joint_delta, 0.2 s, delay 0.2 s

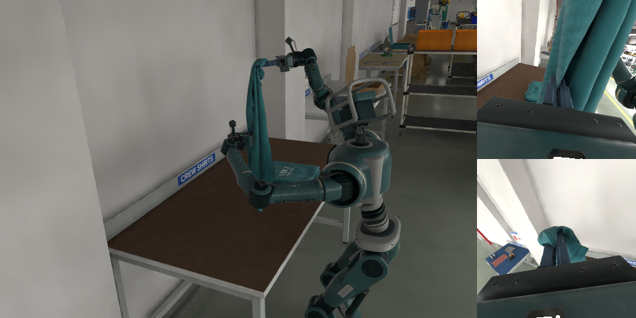R joints 129 22 -55 79 -106 70 40, 464 -19 1560, 82 57 -9, 57 -82 -8, 4. L joints 90 39 -71 84 -20 49 -65, 520 16 1252, -1 -100 0, -100 1 0, 4. Torso joints 380. Base. Camera -243 1630 1829, 43 -83 -37, -90 -44 -5

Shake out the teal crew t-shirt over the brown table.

R500500500501499499501501 L500500500501500499500496
